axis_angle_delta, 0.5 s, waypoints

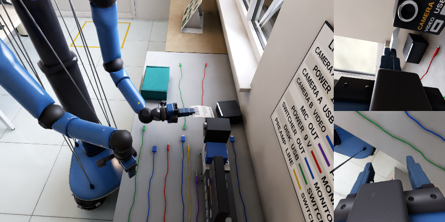R 478 0 880, -9 0 -100, 100 1 -9, 67. L 442 397 921, 52 86 0, 0 1 -100, 0. Base. Camera 906 -134 1720, -51 41 -75, 62 79 1

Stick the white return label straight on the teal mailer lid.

right position: 0.0 0.0 0.0
left position: 0.0 0.0 0.0; rotation: -0.66 -0.61 0.44 0.1; gripper: 0.0
base: -6.4 2.5 7.0
